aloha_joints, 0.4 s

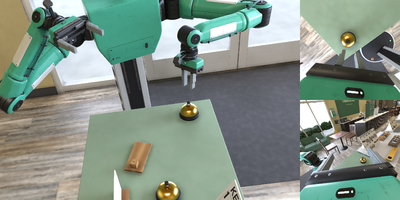R joints 62 53 -13 140 -112 76 38, 481 -222 454, 82 54 -17, 55 -84 -3, 110. L joints 87 46 -82 126 -92 89 16, 466 130 142, 9 -10 -99, -90 -44 -4, 30. Torso joints 579. Camera 1374 -256 878, -76 18 -63, 32 94 -12
[1.514, 0.807, -1.423, 2.207, -1.613, 1.554, 0.274, 0.27, 1.080, 0.926, -0.222, 2.447, -1.963, 1.329, 0.666, 1.00, 0.579]

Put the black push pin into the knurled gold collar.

[1.512, 0.950, -1.348, 2.379, -1.648, 1.472, 0.440, 0.27, 1.077, 0.927, -0.221, 2.445, -1.963, 1.327, 0.664, 1.00, 0.579]
